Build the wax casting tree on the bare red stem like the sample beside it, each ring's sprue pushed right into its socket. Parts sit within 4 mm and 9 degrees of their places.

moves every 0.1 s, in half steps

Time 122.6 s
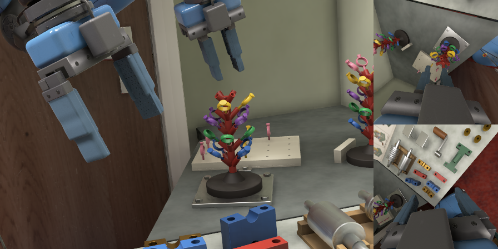C514 R475538398534594500449518416094e383516400 L509537483521595522408526472028e427508495

L517524599474446495500
L517536602473446497500
L516548604472448499500
L516556604472450499500
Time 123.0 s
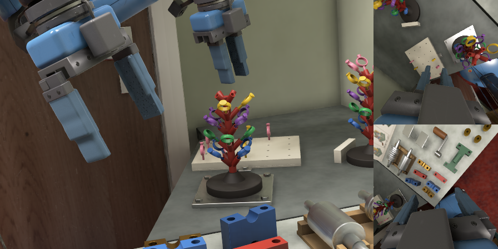C514 R476538398534594500449518416094e383516400 L513545505516598509429518432028e427509505

L517562602474450495500
L518568597475452491500
L520574591477454488500
L520576587481456485500
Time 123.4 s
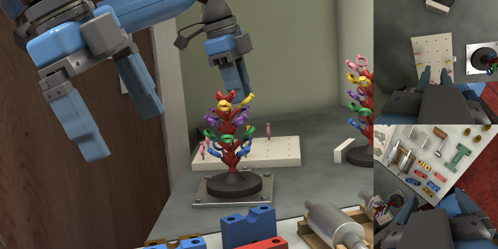C514 R476538398534594500449518416094e383516400 L517560527521598496459505409028e427509515

L519572574486464484500
L515566557492472483500
L510558535496482488500
L505550518498490492500
